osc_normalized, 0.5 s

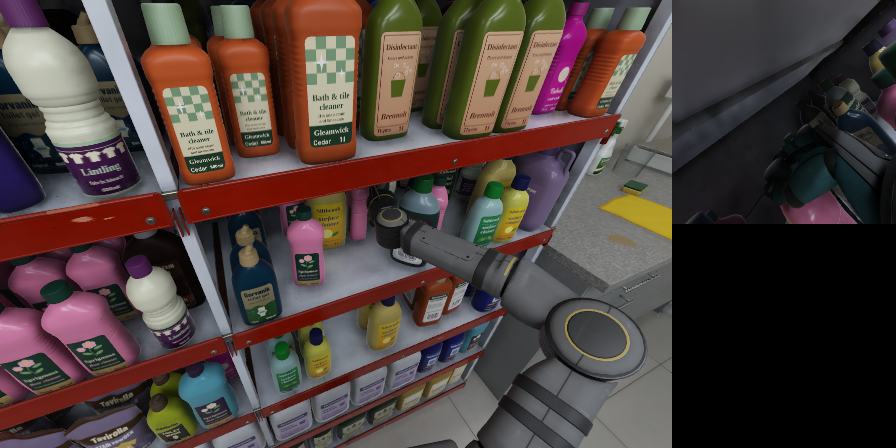R 654 -13 1257, 83 56 0, 56 -83 4, 23, tips 12 20 104, 20 55 105, 5 55 105. Base. Head -9 37. Camera 26 144 1573, 79 -13 -60, -16 -99 0

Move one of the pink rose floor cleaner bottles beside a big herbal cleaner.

[-0.395, -0.009, -0.003, 0.000, 0.012, 0.131, 0.80, 0.000, 0.000, 0.000, 0.000, 0.000, 0.000, 0.000, 0.000, 0.000, 0.000, 0.000, 0.000, 0.000, 0.000]
